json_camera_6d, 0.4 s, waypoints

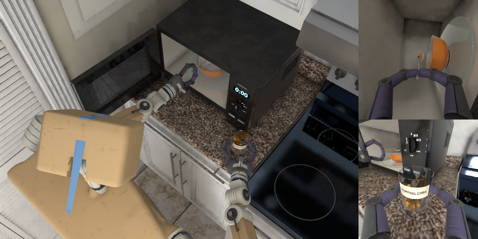R 237 92 1345, 17 -73 66, 99 12 -11, 56, tips 0 -42 146, 0 30 146. L 75 -220 1500, 73 -63 29, 20 59 78, 0, tips 0 8 130, 0 -6 130. Camera 2183, -4 -55 -83
{"right": {"position": [0.237, 0.092, 1.345], "rotation": [-0.003, -0.673, -0.739, 0.986, 0.120, -0.113], "gripper": 0.056, "thumb": [0.000, -0.042, 0.146], "index": [0.000, 0.030, 0.146]}, "left": {"position": [0.075, -0.220, 1.500], "rotation": [0.656, 0.509, -0.557, 0.203, 0.592, 0.780], "gripper": 0.000, "thumb": [0.000, 0.008, 0.130], "index": [0.000, -0.006, 0.130]}}

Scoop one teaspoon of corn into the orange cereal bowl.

{"right": {"position": [0.237, 0.091, 1.345], "rotation": [-0.002, -0.672, -0.740, 0.986, 0.120, -0.112], "gripper": 0.041, "thumb": [0.000, -0.015, 0.140], "index": [0.000, -0.006, 0.132]}, "left": {"position": [0.074, -0.217, 1.503], "rotation": [0.651, 0.285, -0.703, 0.262, 0.785, 0.562], "gripper": 0.000, "thumb": [0.000, -0.002, 0.124], "index": [0.000, 0.015, 0.113]}}
